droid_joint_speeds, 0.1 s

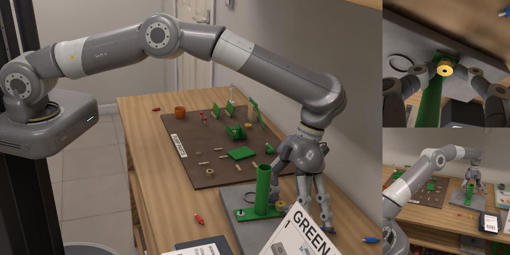R joints -14 66 -20 46 -23 99 8, 747 25 64, -20 -22 -95, 80 -60 -3, 23, tips 0 -27 175, 30 118 162, 0 20 177, -30 113 167. Torso joints 740. Camera 818 -793 675, -31 83 -46, 94 35 0

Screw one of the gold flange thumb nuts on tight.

[-0.03, -0.22, 0.14, 0.41, -0.04, -0.52, -0.51, 0.96, 0.000, 0.041, -0.010, 0.000, -0.053, 0.043, 0.000, -0.073, -0.030, 0.000, -0.038, 0.031, -0.001]
